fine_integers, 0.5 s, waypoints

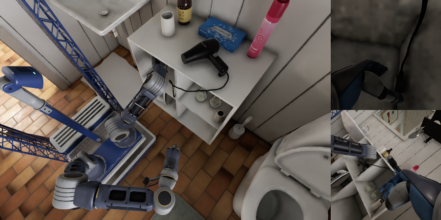R 558 230 759, -27 49 -83, -39 73 56, 0, tips 18 37 68, 15 40 104, 5 37 63, -9 34 56. L 151 811 521, -3 66 -75, -70 -55 -46, 69, tips 13 3 105, 17 -78 106, 3 -79 106, -10 -80 103. Camera 674 136 1484, -33 27 -90, 75 65 -8
55846,23004,75900,7057,-27871,-8496,0,1776,3718,6758,1453,3986,10421,496,3672,6265,-853,3406,5560,15068,81124,52121,-22859,9102,3796,6870,1300,281,10474,1724,-7758,10604,342,-7941,10551,-1034,-7955,10264

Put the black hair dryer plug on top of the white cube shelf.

55846,22990,75901,7056,-27872,-8498,0,1777,3680,6730,1449,3989,10421,474,3613,6266,-851,3407,5550,14914,82099,50459,-24101,11328,3512,5752,1280,-206,10466,1748,-7680,10571,344,-7659,10526,-1034,-7755,10164
